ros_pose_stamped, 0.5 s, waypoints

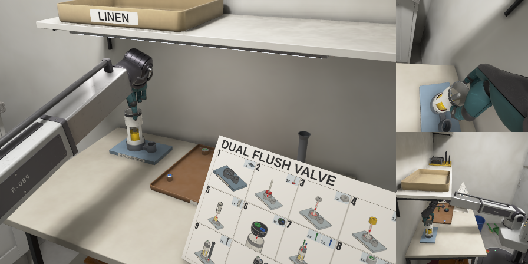R 713 399 150, 0 -1 -100, 37 93 -1, 29, tips 15 11 122, 15 79 123, 6 32 77, -8 29 70, -16 30 61. Base. Camera 119 -657 661, 57 69 -44, 76 -65 -1
pose: {position: {x: 0.7133, y: 0.3989, z: 0.1499}, orientation: {x: 0.189, y: 0.982, z: -0.004, w: 0.002}}
gripper: {position: 0.0293}
thumb: {thumb_x: 0.0148, thumb_y: 0.0115, thumb_z: 0.1223}
index: {index_x: 0.0150, index_y: 0.0792, index_z: 0.1230}
middle: {middle_x: 0.0065, middle_y: 0.0323, middle_z: 0.0771}
ring: {ring_x: -0.0081, ring_y: 0.0287, ring_z: 0.0702}
little: {little_x: -0.0162, little_y: 0.0301, little_z: 0.0605}
base: {forward: 0.0000, left: 0.0000, turn_left: 0.000}

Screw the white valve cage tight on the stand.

pose: {position: {x: 0.7138, y: 0.3977, z: 0.1493}, orientation: {x: 0.667, y: 0.745, z: -0.001, w: 0.003}}
gripper: {position: 0.0138}
thumb: {thumb_x: 0.0156, thumb_y: 0.0240, thumb_z: 0.1210}
index: {index_x: 0.0161, index_y: 0.0637, index_z: 0.1218}
middle: {middle_x: 0.0065, middle_y: 0.0313, middle_z: 0.0718}
ring: {ring_x: -0.0081, ring_y: 0.0277, ring_z: 0.0651}
little: {little_x: -0.0166, little_y: 0.0313, little_z: 0.0573}
base: {forward: 0.0000, left: 0.0001, turn_left: 0.000}
